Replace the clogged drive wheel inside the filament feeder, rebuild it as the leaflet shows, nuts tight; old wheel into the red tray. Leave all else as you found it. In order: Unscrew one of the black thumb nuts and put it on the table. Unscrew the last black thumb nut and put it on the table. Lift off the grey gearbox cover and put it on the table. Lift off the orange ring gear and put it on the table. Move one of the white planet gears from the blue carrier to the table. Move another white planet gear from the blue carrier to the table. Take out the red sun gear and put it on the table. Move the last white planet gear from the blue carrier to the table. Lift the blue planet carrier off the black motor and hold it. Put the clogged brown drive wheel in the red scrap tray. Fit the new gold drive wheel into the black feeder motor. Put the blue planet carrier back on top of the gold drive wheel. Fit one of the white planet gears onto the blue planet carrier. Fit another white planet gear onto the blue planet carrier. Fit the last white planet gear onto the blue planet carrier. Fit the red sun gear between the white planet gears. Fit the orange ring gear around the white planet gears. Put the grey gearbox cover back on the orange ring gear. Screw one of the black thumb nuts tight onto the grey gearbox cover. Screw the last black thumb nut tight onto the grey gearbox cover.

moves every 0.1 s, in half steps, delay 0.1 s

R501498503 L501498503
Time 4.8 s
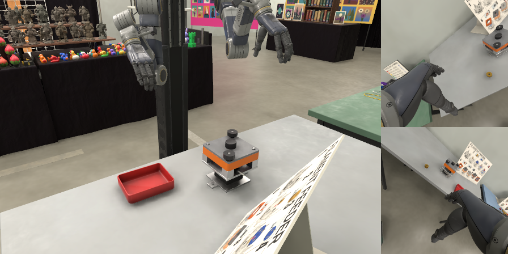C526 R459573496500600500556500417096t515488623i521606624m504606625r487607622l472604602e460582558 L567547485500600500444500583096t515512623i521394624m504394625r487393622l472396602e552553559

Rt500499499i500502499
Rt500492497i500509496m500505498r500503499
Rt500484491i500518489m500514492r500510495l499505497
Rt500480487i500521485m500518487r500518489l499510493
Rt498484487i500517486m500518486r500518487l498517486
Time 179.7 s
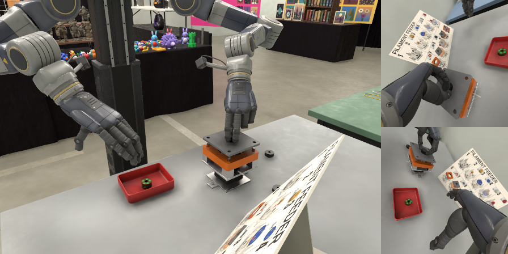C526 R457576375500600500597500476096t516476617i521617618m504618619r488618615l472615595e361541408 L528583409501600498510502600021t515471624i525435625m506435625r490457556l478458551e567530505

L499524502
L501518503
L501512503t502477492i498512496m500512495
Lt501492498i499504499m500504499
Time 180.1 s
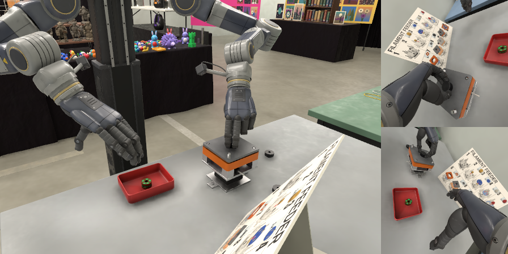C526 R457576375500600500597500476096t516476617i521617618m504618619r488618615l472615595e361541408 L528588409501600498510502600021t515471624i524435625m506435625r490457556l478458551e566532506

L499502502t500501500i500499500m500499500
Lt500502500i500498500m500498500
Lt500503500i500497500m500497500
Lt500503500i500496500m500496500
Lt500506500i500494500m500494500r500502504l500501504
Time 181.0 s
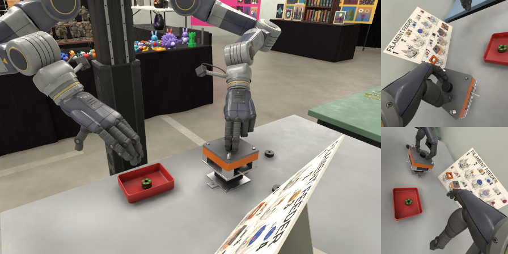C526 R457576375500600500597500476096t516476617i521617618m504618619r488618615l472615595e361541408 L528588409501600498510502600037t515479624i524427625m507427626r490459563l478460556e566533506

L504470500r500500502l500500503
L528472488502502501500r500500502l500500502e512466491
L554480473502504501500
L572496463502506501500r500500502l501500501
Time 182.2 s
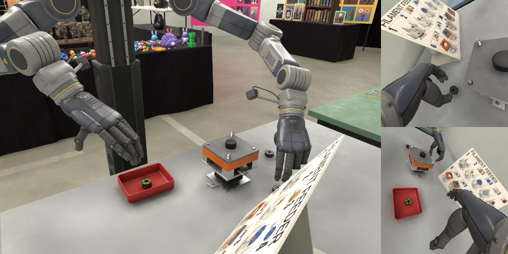C526 R457576375500600500597500476096t516476617i521617618m504618619r488618615l472615595e361541408 L558604393499600500519500598037t515479624i523427625m507427626r490459566l479461560e563535494

L502532501
L499516502
L501504503
hold
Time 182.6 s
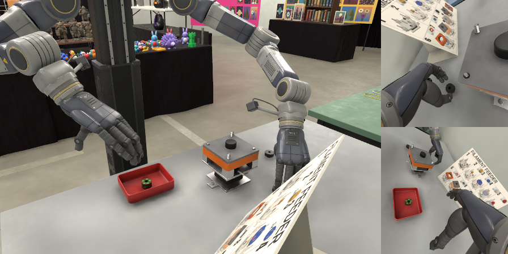C526 R457576375500600500597500476096t516476617i521617618m504618619r488618615l472615595e361541408 L559609393500600499519501598037t515479624i523427625m507427626r490459566l479461560e562538494

hold
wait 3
L497510501501502498500
L497520501
L497522501
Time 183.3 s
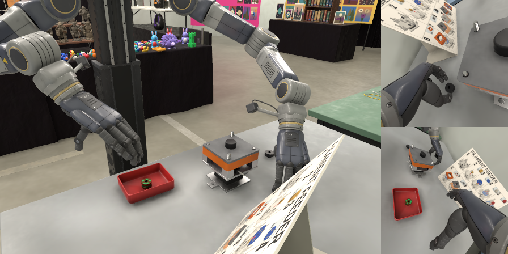C526 R457576375500600500597500476096t516476617i521617618m504618619r488618615l472615595e361541408 L558611393501600500520500598037t515479624i523427625m507427626r490459566l479461560e561539493

L499518502t500496500i500504500m500505500
L499510502t500495500i500505500m500506500
L499504502i500505500m500506500
L499502502t500496500i500505500m500506500
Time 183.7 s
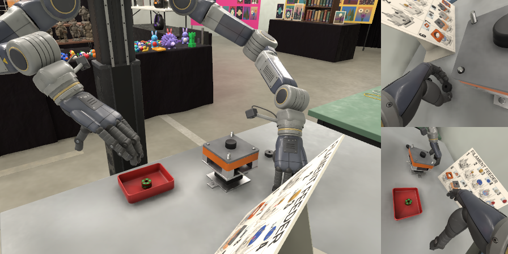C526 R457576375500600500597500476096t516476617i521617618m504618619r488618615l472615595e361541408 L558614393501600500520500598028t515475624i523432625m507433626r490459566l479461560e560540492

Lt500496500i500505500m500506500
Lt500501500i500505500m500501499
Lt500496499i500502499m500503498r500500499l500500499
Lt501485496i499506498m499507497r500500497l500500498
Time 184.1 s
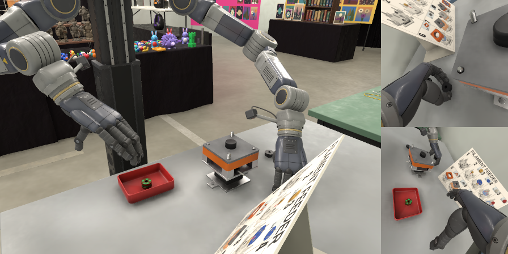C526 R457576375500600500597500476096t516476617i521617618m504618619r488618615l472615595e361541408 L558614393501600500520500598025t515475624i524436626m507435625r490459566l479461560e560541492

Lt502476493i499509497m499510496l501500497
Lt502482495i499507498m500508497r500500497l501499497
L499496502i499509497r500500497
L499490502r500500497l501499498
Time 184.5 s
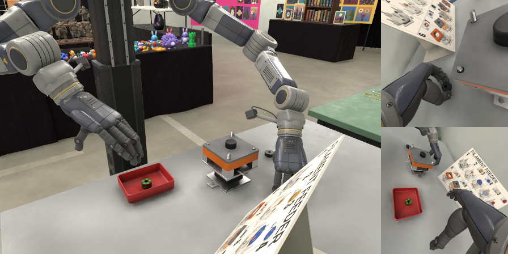C526 R457576375500600500597500476096t516476617i521617618m504618619r488618615l472615595e361541408 L558614393501600500520500598021t515472624i524435625m506437625r490459562l479460556e560541492

L499480502500498500500t501483495r500500497l500500498
L498470503500494500500t501482495r500500497l500500498
L494446503500486500500e521466507
L487426502500480500500t502481494i498510497m499508497r500499497l500499498e527452509
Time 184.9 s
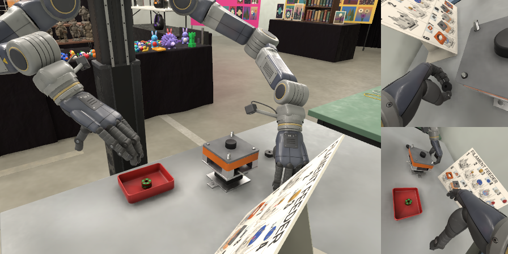C526 R457576375500600500597500476096t516476617i521617618m504618619r488618615l472615595e361541408 L558607393501600500515500599021t515472624i524436625m507437625r490460559l479460554e563536494

L476414502500478500500t502480494m499509497l500499498e524450507
L461414503502478501500t503477492i498511496m499510496l500499498e519454504
R499500502 L446422502499476502500t503476492i498513496m500511496r499499499e513462494
L432434503499474502500l500499499e504478484
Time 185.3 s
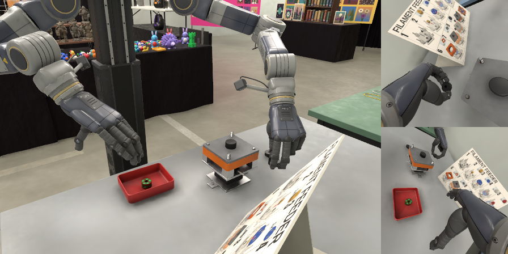C526 R457576375500600500597500476096t516476617i521617618m504618619r488618615l472615595e361541408 L550589393501600500497501600020t515472624i524435625m506437625r490459557l478459552e567526495

L417450504502476501500r500499499e497490473
L411466502502476501500r500499499e491500460
L418480502500478500500e487506458
L429492503500482500500e484510459
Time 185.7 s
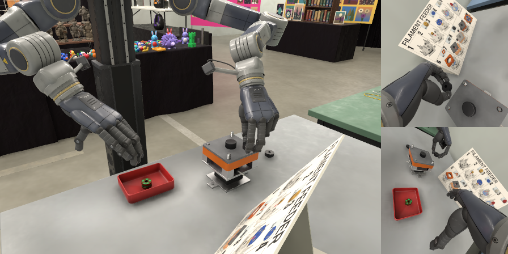C526 R457576375500600500597500476096t516476617i521617618m504618619r488618615l472615595e361541408 L532581394501600500480500598020t515472624i525436625m506437625r490457556l478458551e566526488

L451504502500486500500
L471510502500490500500
L486508504
L495504504
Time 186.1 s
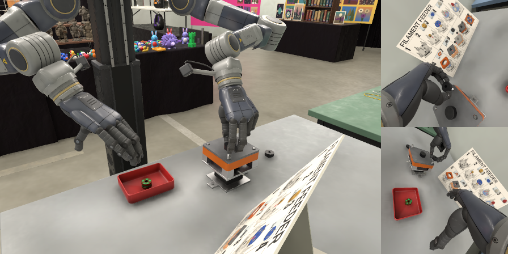C526 R457576375500600500597500476096t516476617i521617618m504618619r488618615l472615595e361541408 L524582394501600500472500596020t515472624i525436625m506437625r490457556l478458551e563528484

L501502503
hold
hold
hold
Lt504475491i497513496m499510496
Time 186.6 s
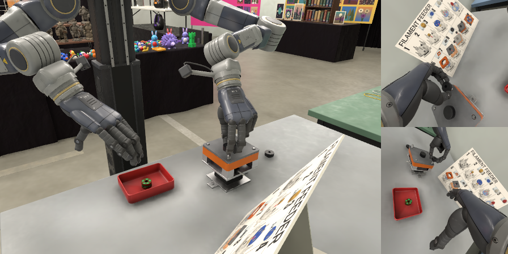C526 R457576375500600500597500476096t516476617i521617618m504618619r488618615l472615595e361541408 L524582394501600500472500596020t515472624i525436625m506437625r490457556l478458551e563528484

hold
hold
L501502503
L501504503t502480494i498513496m500509497
